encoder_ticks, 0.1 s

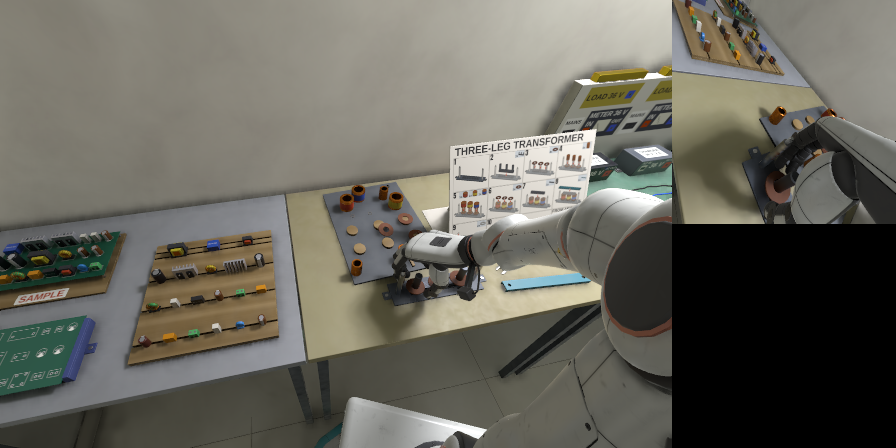R joints 9 5 134 45 48 -126, 476 65 38, 0 0 -100, 52 86 0, 51, tips 21 30 177, 34 103 178, 9 103 178, -14 57 93, -30 55 83. Torso joints 445. Base. Camera 19 174 711, 67 15 -73, 22 -98 0
2154,2108,3571,2563,2595,614,51,21,30,177,34,103,178,9,103,178,-14,57,93,-30,55,83,445,0,0,2048

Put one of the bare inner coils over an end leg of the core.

2155,2101,3568,2550,2603,625,51,21,31,177,34,103,178,9,103,178,-14,57,93,-30,55,84,445,0,0,2048
